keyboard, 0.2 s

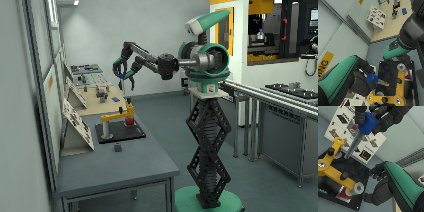R -245 433 2093, -1 100 0, -98 -1 -21, 51, tips 15 14 124, 21 79 126, 4 80 125, -12 80 122, -28 82 110. L -262 315 1988, 1 100 -1, 79 -1 -62, 19, tips 15 -29 123, 21 -63 125, 4 -64 126, -12 -58 122, -27 -60 109. Base. Camera 717, -1 26 97, 100 5 0

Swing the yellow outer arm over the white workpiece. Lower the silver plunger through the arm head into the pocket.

R> a6 f2 w46 L> d5 f1 w45 e5 x15
